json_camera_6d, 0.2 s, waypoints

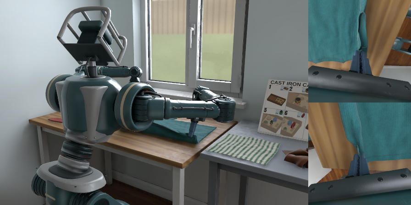R 181 156 1357, -24 97 9, 49 5 87, 3. L -117 41 1537, -8 100 5, -59 -1 -80, 3. Base. Camera 1291, -1 -97 -24
{"right": {"position": [0.181, 0.156, 1.357], "rotation": [-0.836, -0.252, 0.488, 0.493, 0.046, 0.869], "gripper": 0.003}, "left": {"position": [-0.117, 0.041, 1.537], "rotation": [0.800, 0.093, -0.592, -0.594, -0.007, -0.804], "gripper": 0.003}, "base": [0.000, 0.000, 0.000]}

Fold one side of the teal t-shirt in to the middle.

{"right": {"position": [0.185, 0.151, 1.363], "rotation": [-0.785, -0.262, 0.562, 0.558, 0.095, 0.824], "gripper": 0.000}, "left": {"position": [-0.103, 0.036, 1.555], "rotation": [0.818, 0.089, -0.569, -0.568, -0.032, -0.822], "gripper": 0.005}, "base": [0.000, 0.000, 0.000]}
